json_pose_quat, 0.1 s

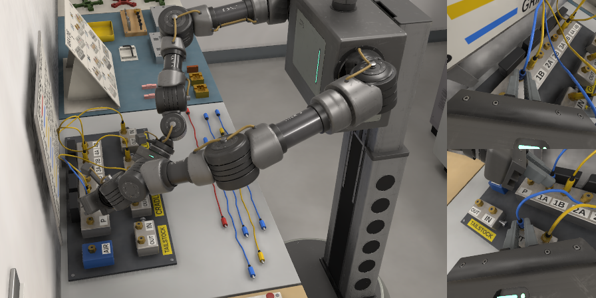R 621 84 72, 59 49 -64, 64 -77 0, 12. L 748 90 73, 38 -66 -65, -87 -50 -1, 12. Base. Camera 686 1341 1135, -19 -78 -59, -97 23 1
{"right": {"position": [0.621, 0.084, 0.072], "rotation": [0.142, -0.852, -0.308, -0.398], "gripper": 0.012}, "left": {"position": [0.748, 0.090, 0.073], "rotation": [0.209, 0.784, -0.456, 0.365], "gripper": 0.012}, "base": [0.000, 0.000, 0.000]}

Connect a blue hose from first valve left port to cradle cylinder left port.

{"right": {"position": [0.621, 0.083, 0.071], "rotation": [0.139, -0.857, -0.312, -0.386], "gripper": 0.027}, "left": {"position": [0.746, 0.090, 0.072], "rotation": [0.207, 0.788, -0.457, 0.357], "gripper": 0.027}}
